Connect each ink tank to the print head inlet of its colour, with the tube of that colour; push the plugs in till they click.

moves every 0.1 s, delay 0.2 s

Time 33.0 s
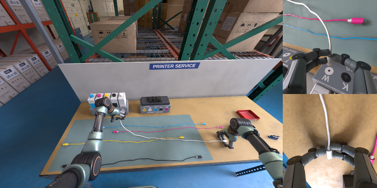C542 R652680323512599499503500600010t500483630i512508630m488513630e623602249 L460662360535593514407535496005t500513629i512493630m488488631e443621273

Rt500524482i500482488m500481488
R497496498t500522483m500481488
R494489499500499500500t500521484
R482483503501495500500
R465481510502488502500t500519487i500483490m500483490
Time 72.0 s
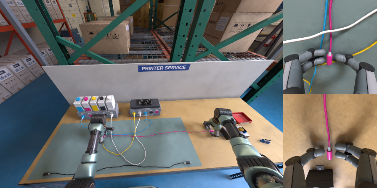C542 R638680343512599500494501600022t500480629i512519630m488519631e609610267 L430680331489599500504500400022t500520629i512483630m488480631e441630252

R500500498t500503500i500495500m500495500 L500501499t500496500i500505500m500505500
Rt500503500i500495500m500495500 Lt500497500i500505500m500505500
Ri500495500m500495500 Lt500497500i500505500m500505500
Rt500498500i500496501m500501500 Lt500502500i500505500m500500499
Ri500496501m500501500 Li500505500m500499499
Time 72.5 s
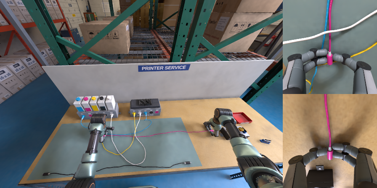C542 R638680342512599500494500600010t500486630i512512630m488513631e609610266 L430680332489599500504500400010t500514630i512487630m488487631e441630253

Ri500495501 Lt500496497i500503498m500504498
Ri500495500 Lt500486491i500509494m500512494
Rt500505498i500498499m500496498 Lt500478485i500515490m500518490
Rt500515492i500491494m500489494 Lt500478484i500517489m500519488
Rt500522485i500485489m500482489
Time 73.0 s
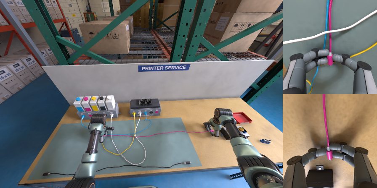C542 R638680342512599500494500600010t500483630i512507630m488513631e609610266 L430680332489599500504500400006t500513628i512491629m488489630e441630253

R499499499t500523483i500483488m500481488 Lt500479484m500520488
R499498499i500482488m500481488 L501500499i500517490
R497492499 L508498499t500478483
R492486500501499500500t500521484m500480488 L516494500
R480482503502493501500t500520485i500482489m500481489 L516483500
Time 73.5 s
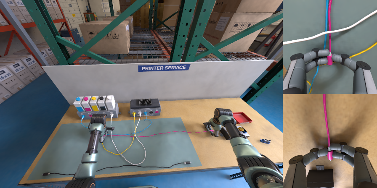C542 R638680342512599500494501600005t500488628i512507630m488512630e609610266 L430680331489599500504500400005t500512629i512491629m488489630e441630252

R469483504502486501500t500518488i500485491m500483491 L508473501500502501500i500518489m500521487
R461483506502482502500t500516490i500486492m500485492 L497473503500508500500
R458484506502482502500 L487481506500515500500
R458484506502482503500t500517489 L482487508500519500500
R458485506502482503500 L481488508500520500500
